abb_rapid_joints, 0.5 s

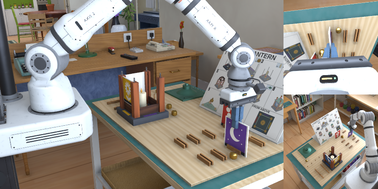R joints 28 47 89 0 44 55, 591 -286 927, 0 0 -100, -99 -12 0, 3. Torso joints 572. Base. Camera -30 -1060 1368, 34 88 -33, 93 -37 -3
MoveAbsJ [28.3,46.9,88.8,-0.2,44.3,54.7], vmax, fine, tool0;
g_MoveTo 2.9;
Set_torso [572.1];
Set_base [0.0,0.0,0.0];

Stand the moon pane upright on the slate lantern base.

MoveAbsJ [27.0,39.5,91.9,-0.2,48.5,50.7], vmax, fine, tool0;
g_MoveTo 0.0;
